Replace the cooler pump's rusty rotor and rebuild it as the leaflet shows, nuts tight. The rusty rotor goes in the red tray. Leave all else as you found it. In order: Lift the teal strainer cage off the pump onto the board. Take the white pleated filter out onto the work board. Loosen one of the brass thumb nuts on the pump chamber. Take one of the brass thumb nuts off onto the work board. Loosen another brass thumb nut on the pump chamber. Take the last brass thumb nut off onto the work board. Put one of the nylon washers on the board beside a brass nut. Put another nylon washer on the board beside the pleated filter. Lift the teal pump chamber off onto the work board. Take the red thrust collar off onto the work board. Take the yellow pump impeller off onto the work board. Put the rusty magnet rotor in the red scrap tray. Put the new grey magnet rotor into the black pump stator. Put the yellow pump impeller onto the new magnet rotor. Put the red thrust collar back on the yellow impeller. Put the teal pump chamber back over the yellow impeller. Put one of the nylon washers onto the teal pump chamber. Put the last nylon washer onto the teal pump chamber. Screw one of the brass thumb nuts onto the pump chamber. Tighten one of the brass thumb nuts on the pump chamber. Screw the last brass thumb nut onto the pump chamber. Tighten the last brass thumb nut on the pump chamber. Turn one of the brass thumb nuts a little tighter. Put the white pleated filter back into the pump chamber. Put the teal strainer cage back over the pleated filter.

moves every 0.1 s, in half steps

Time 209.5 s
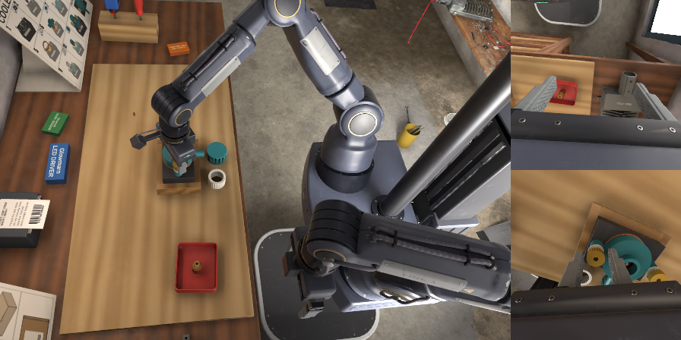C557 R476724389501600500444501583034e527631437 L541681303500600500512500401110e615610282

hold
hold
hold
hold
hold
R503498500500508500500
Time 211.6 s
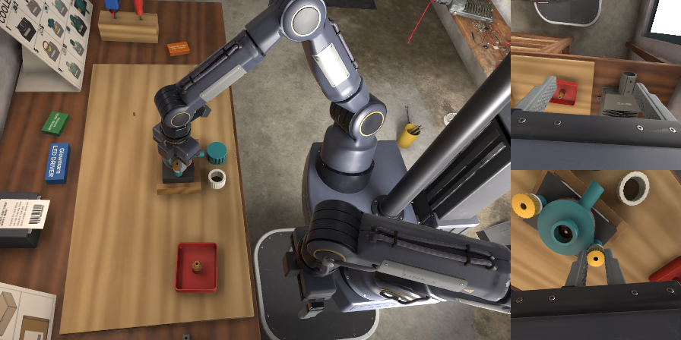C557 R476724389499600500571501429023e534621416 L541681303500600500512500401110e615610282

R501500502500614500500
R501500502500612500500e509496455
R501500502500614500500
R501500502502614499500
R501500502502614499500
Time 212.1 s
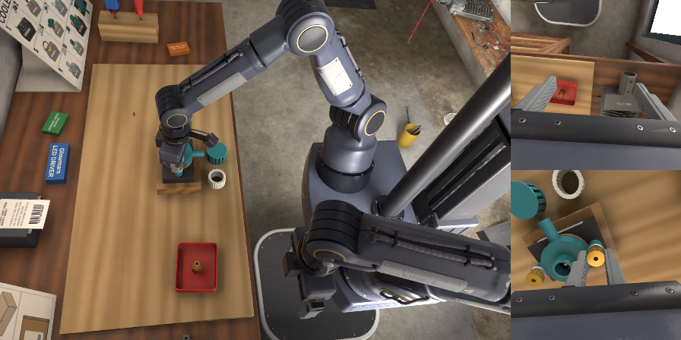C557 R476724389500600500471500404023e537619406 L541681303500600500512500401110e615611282

R501500502501614502500
R503500500501612502500
R503500500500614500500
R503500500500612500500
R503500500502612499500
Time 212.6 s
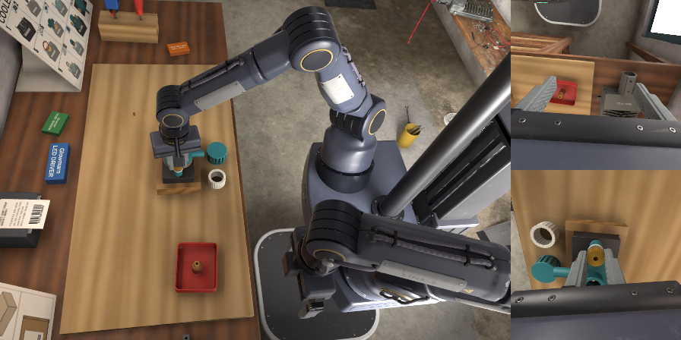C557 R476724389500600500402500481023e539620395 L541681303500600500512500401110e615611282

R503500500500612500500
R503500500500614500500
R503500500500614500500
R503500500500612500500
R503500500500614500500
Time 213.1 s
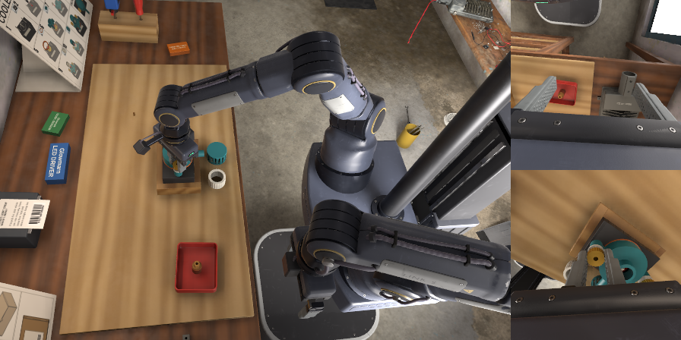C557 R476724389501600500437501577023e541623383 L541681303500600500512500401110e615611282

R503500500500614500500
R503500500500604500511e505532441
R503500500500564500500
R501500502500522500500
Re498506494
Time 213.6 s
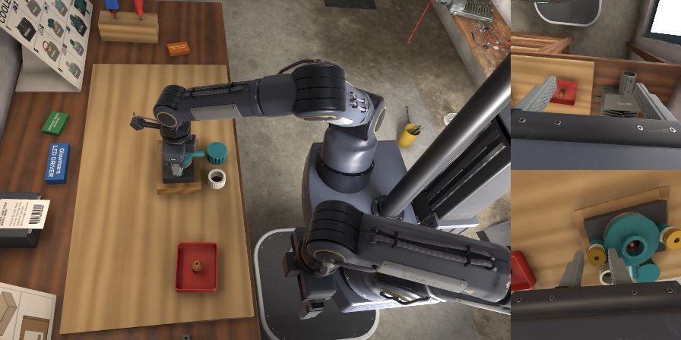C557 R476724388500600499505501600034e543628373 L541681303500600500512500401110e615610282

R500498503500492500500
R501498502500452500500
R501500502500408500500
R501498502500388500500
R503498500500386500500
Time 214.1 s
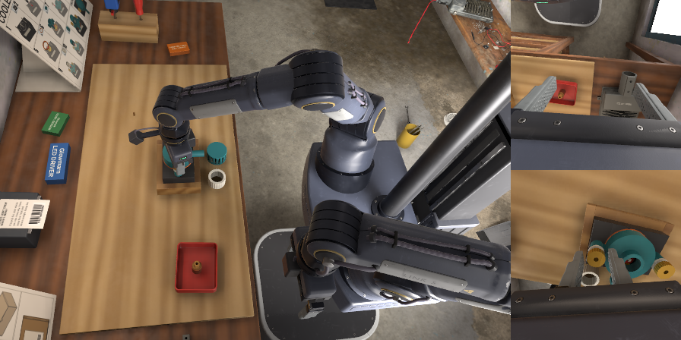C557 R476724388501600500449501586034e541625378 L541681303500600500512500401110e615610282

R503498503500388500500
R503498503500388500500
R501498502498388501500
R501500502500384500500
R501500502500388500500
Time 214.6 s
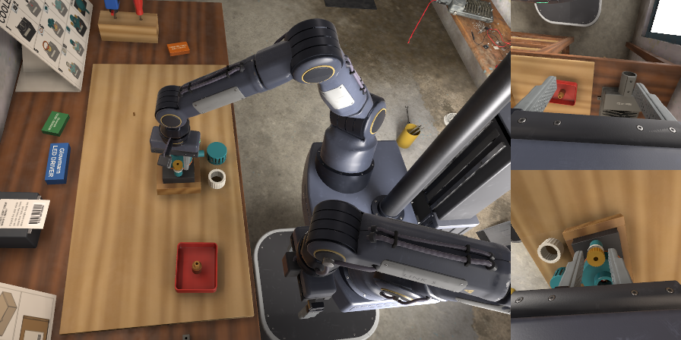C557 R476724389501600501400501495034e540621391 L541681303500600500512500401110e615610282

R503498500499390498500
R501498502500386500500
R501498502500386500500
R503498500500388500500
R501498502500386500500
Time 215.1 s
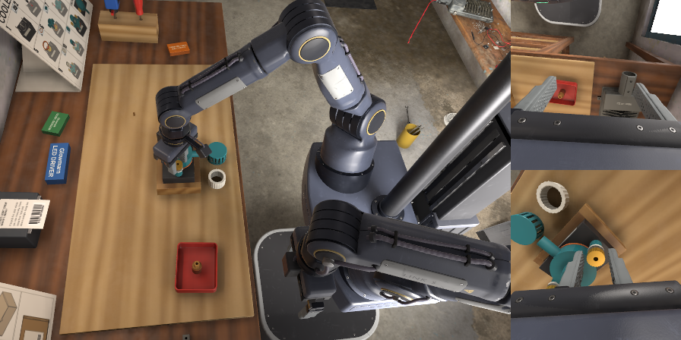C557 R476724389500600501447501415034e538619402 L541681303500600500512500401110e615610282

R501500502500388500500
R501498502499386498500e490502532
R503498500499388498500
R502498499500388500500
R501500502500386500500
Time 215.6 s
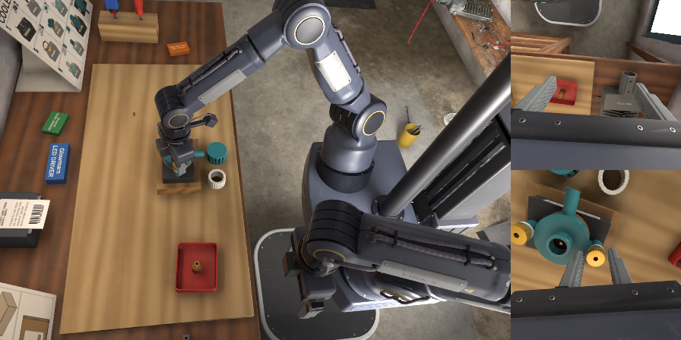C557 R476724389499600501559501419034e535620412 L541681303500600500512500401110e615610282

R501500502500388500500
R501498502498386501500
R503498500498386501500
R503498500500388500500
R503498500500388500500
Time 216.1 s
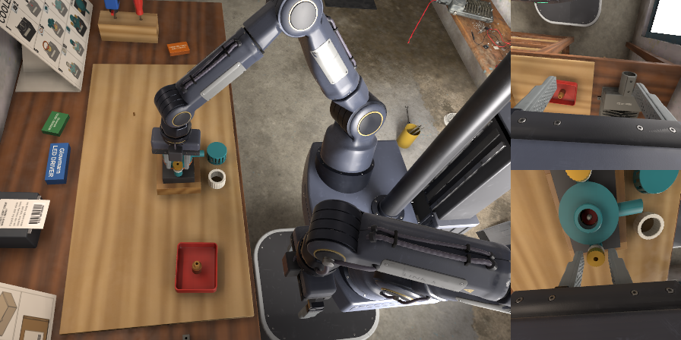C557 R476724389499600499599501515034e533622422 L541681303500600500512500401110e615610282

R500500500500388500500
R501500502500386500500
R503498500500388500500
R503498500498386501500
R503500500500388500500
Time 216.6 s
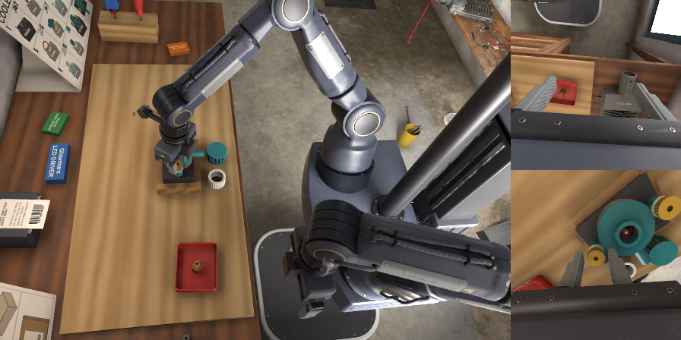C557 R476724388500600499544501590034e530626430 L541681303500600500512500401110e615610282

R503500500500388500500
R501498502500386500500
R501498502500394500500
R503500500500436500500
R503500500500476500500
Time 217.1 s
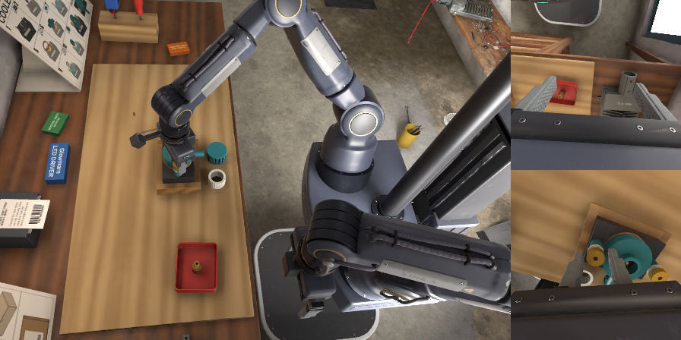C557 R476724389501600500445500584034e528630435 L541681303500600500512500401110e615610282

hold
hold
R500498500500502500466
hold
hold
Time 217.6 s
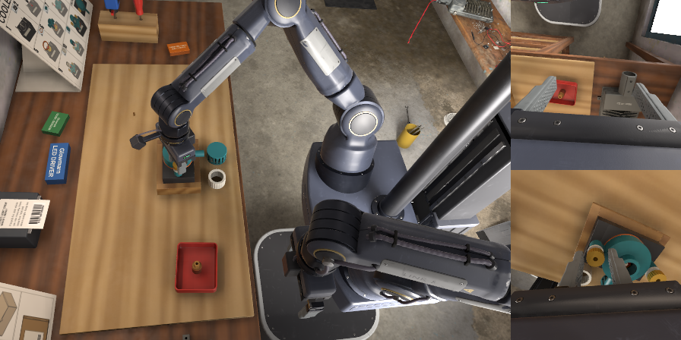C557 R475724389501600500444500583034e527630435 L541681303500600500512500401110e615610282

hold
hold
hold
R503500500500508500500
R503500500500548500500
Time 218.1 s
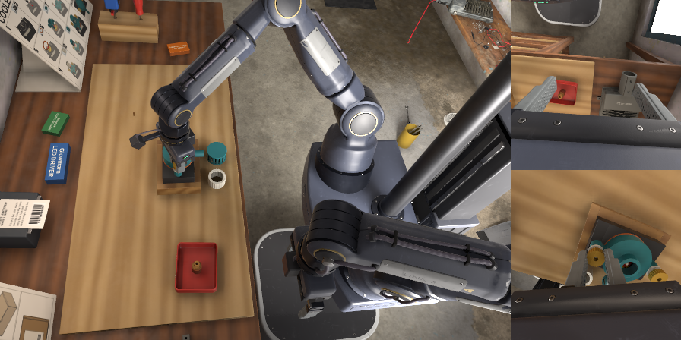C557 R475724389501600500451500587024e527630435 L541681303500600500512500401110e615610282

R503500500500592500500
R503500500500610500500
R503500500498614501500
R503500500500612500500
R503500500500612500500
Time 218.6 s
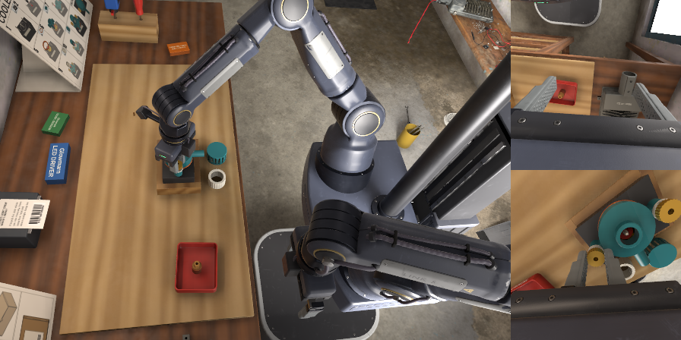C557 R475724389500600499550501586024e530626429 L541681303500600500512500401110e615610282

R503500500500612500500
R503500500500614500500
R503500500500614500500
R503500500500612500500
R503500500500614500500
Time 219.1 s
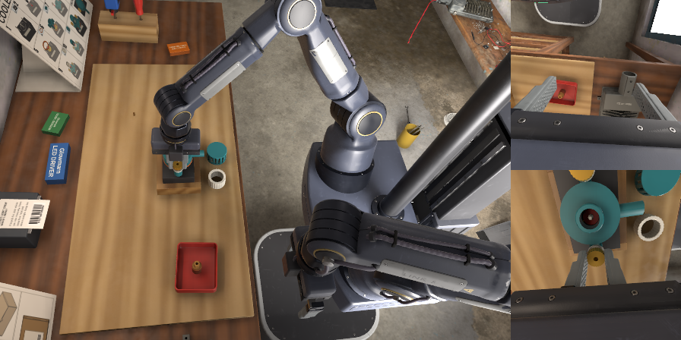C557 R476724389499600499600501496024e533622422 L541681303500600500512500401110e615610282

R501500502500614500500
R501500502500612500500
R501500502500614500500
R501500502500614500500
R501500502502614499500e509496455
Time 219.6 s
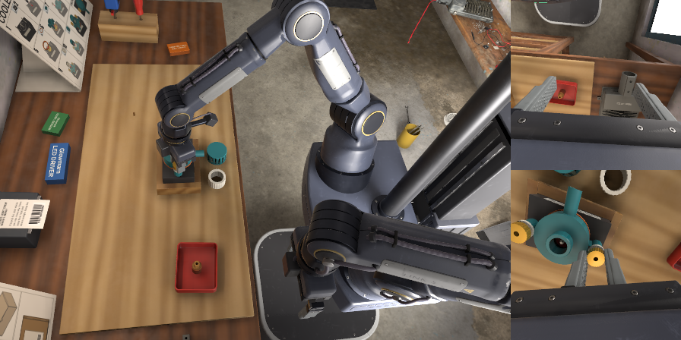C557 R476724389499600500552500415024e535620413 L541681303500600500512500401110e615610282

R501500502502614499500
R501500502500612500500
R501500502500612500500
R501500502500614500500
R501500502502614499500
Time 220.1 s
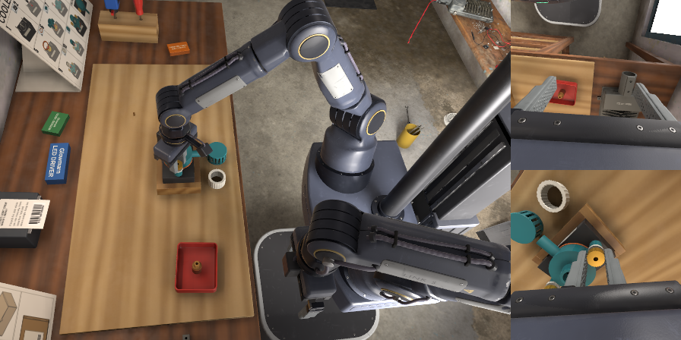C557 R476724389500600500450500414024e537619402 L541681303500600500512500401110e615611282

R501500502502614499500
R501500502503614500500
R501500502503616500500
R501500502502614499500
R501500502500614500500
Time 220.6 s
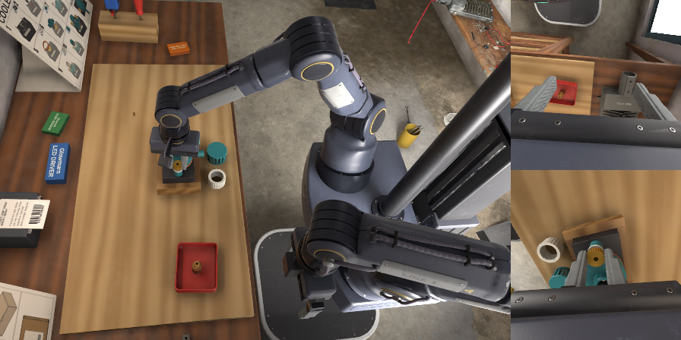C557 R476724389501600500401501516024e539621391 L541681303500600500512500401110e615611282

R503500500500614500500
R503500500500612500500
R503500500500614500500
R503500500500614500500
R503500500500612500500e505526451
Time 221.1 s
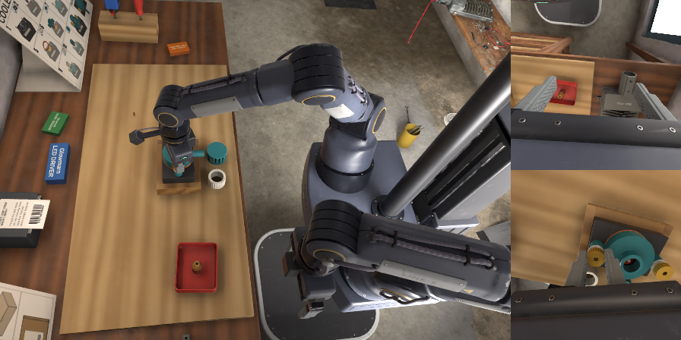C557 R475724389500600499468501595024e542625379 L541681303500600500512500401110e615611282

R503500500500608500510e506532445
R503500500500564500500
R503500500500522500500
hold
hold
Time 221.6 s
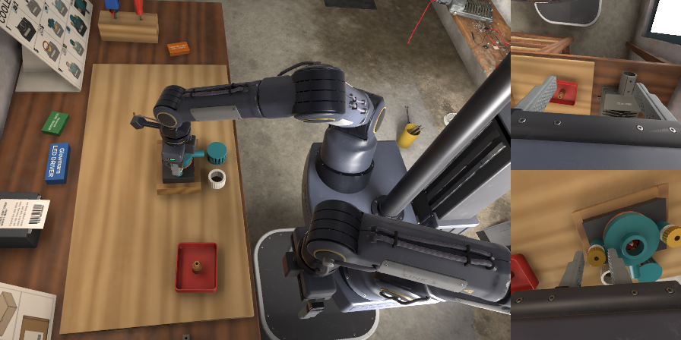C557 R476725388500600499508501600034e543629372 L541681303500600500512500401110e615611282

hold
R500498503500492500500
R501498502500452500500
R503498503500408500500
R503498503500390500500
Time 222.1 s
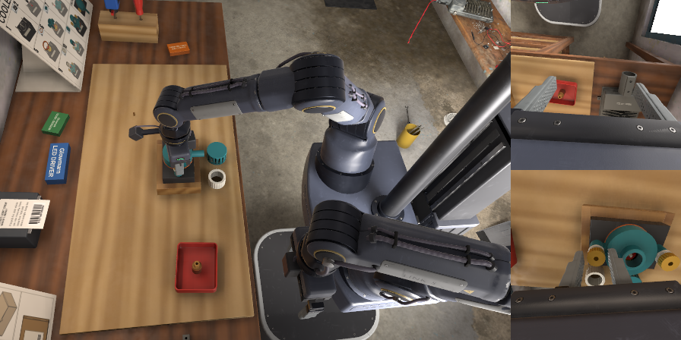C557 R476724389501600500461501592034e542626376 L541681303500600500512500401110e615611282

R501500502500386500500e493482538
R501500502500386500500
R501498502500386500500
R501498502500386500500
R501498502499388498500
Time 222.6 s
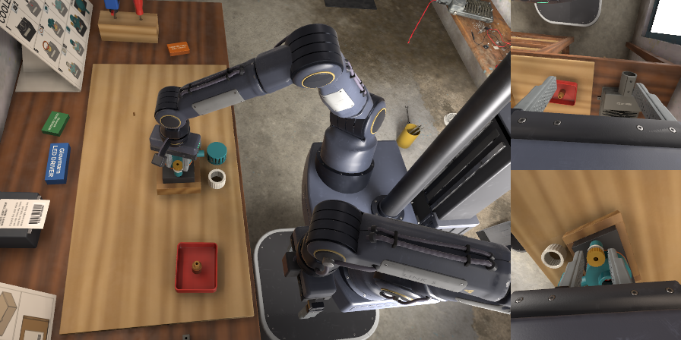C557 R476725388501600501400501508034e540622387 L541681303500600500512500401110e615611282

R501498502499386498500
R501498502500388500500
R503498500500386500500
R503500500500384500500
R501500502500388500500
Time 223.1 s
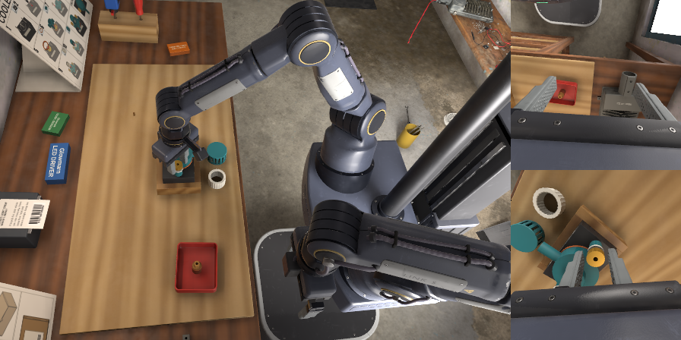C557 R476725389500600501446501416034e538620400 L541681303500600500512500401110e615611282

R501498502500388500500
R501498502499386498500
R501498502499388498500
R501498502500388500500
R503498500498386501500e493504529
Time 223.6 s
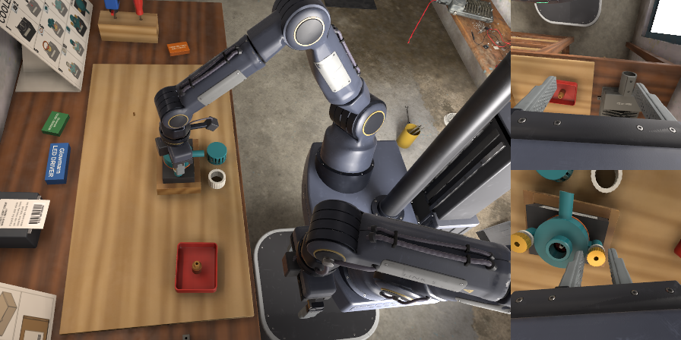C557 R475724389499600501550501413034e535620411 L541681303500600500512500401110e615611282

R503498500498386501500
R501500502500386500500
R501500502500386500500
R501498502500388500500
R503498500500384500500
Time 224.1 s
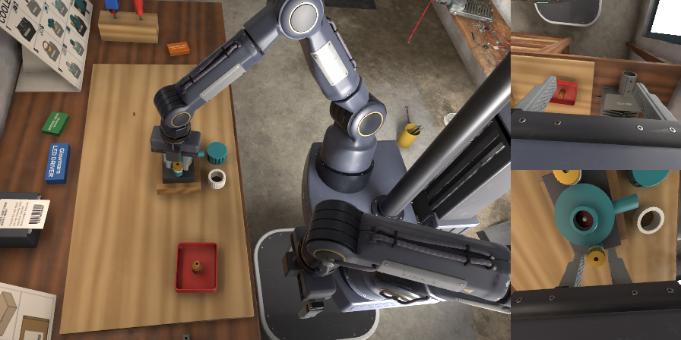C557 R476724389500600500600500504034e533622420 L541681303500600500512500401110e615611282

R503498500500384500500
R501500502500388500500
R500500500498386501500
R502498499498386501500
R503498500500386500500
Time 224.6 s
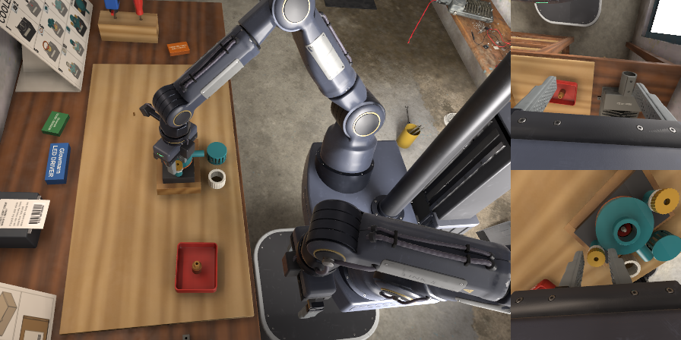C557 R475724389500600499543501590034e530625428 L541681303500600500512500401110e615611282

R503500500500386500500
R503500500500394500500
R503498500500434500500
R501498502
hold
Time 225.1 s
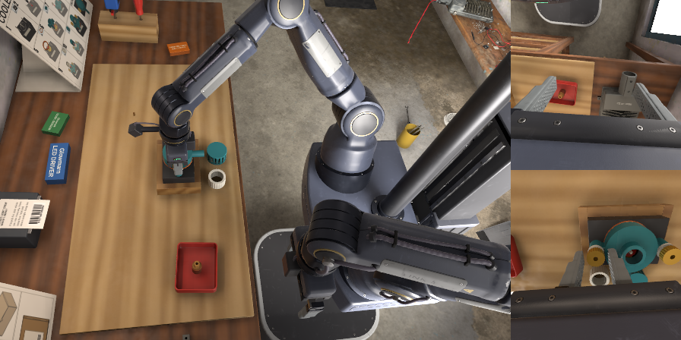C557 R476724389501600499482501598034e529629433 L541681303500600500512500401110e615611282

R503500500500500500500
R503498500500500500466
hold
hold
hold
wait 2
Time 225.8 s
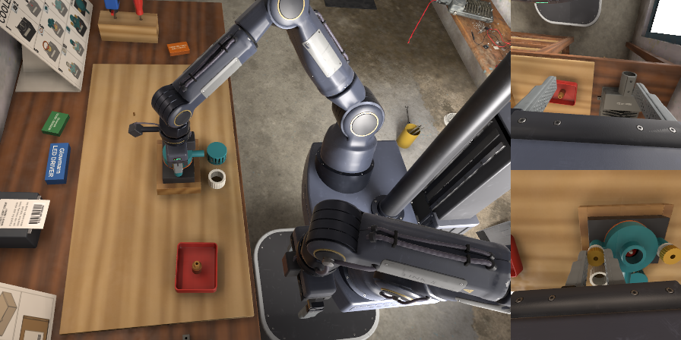C557 R476724389501600500482501598022e529629433 L541681303500600500512500401110e615611282

R501500502500508500500
R501500502500548500500
R501500502500592500500
R501500502500614500500
R501500502500616500500
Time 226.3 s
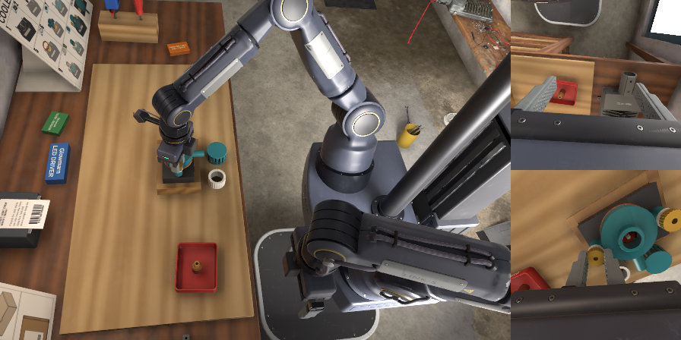C557 R476724389501600499529501596022e530626429 L541681303500600500512500401110e615611282

R501500502500616500500
R501500502500616500500
R501500502501614502500e510484462
R501500502501616502500
R501500502500616500500
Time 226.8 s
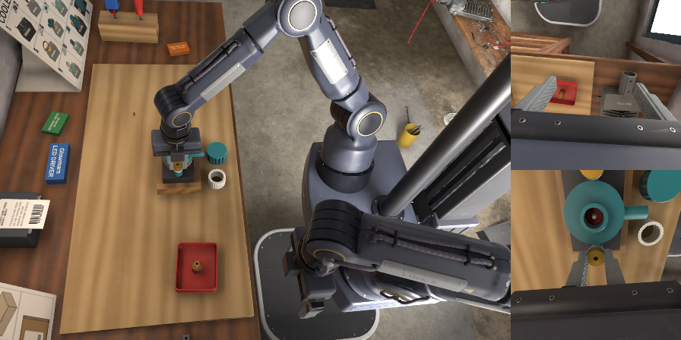C557 R476724389499600499599501517022e533622421 L541681303500600500512500401110e615610282

R501500502500616500500
R501500502500616500500
R501500502500616500500
R501500502502616499500
R501500502502614499500
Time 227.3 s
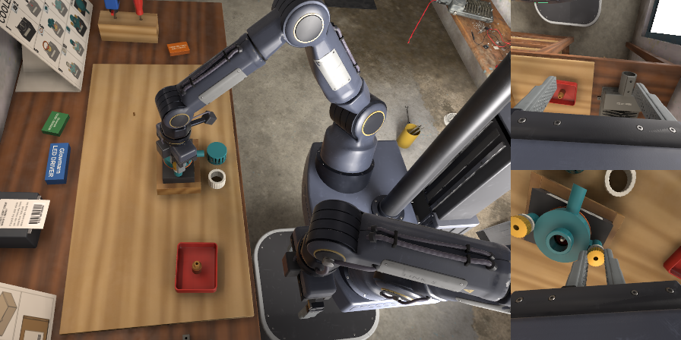C557 R476725389499600500550501413022e535620411 L541681303500600500512500401110e615610282

R501500502500616500500
R501500502500616500500
R501500502500614500500e509500453
R501500502500616500500
R503500500500614500500
